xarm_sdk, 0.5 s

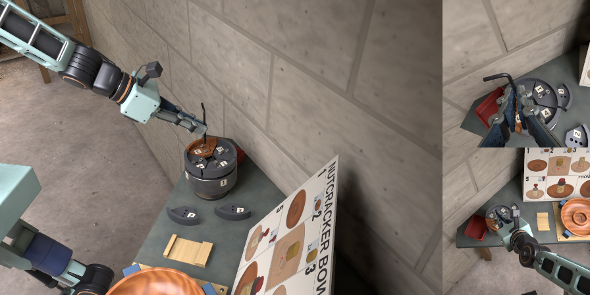R 497 257 185, 73 28 -62, 36 -93 0, 5. Base. Camera 670 -415 674, -14 77 -62, 99 16 -1
arm.set_servo_cartesian([497.2, 256.5, 184.5, 179.6, -51.4, 21.6])
arm.set_gripper_position(28)
base.move(0.0, 0.0, 0.0)

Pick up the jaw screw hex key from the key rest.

arm.set_servo_cartesian([496.9, 262.1, 171.6, 179.5, -52.4, 22.7])
arm.set_gripper_position(0)
base.move(0.0, 0.2, 0.0)
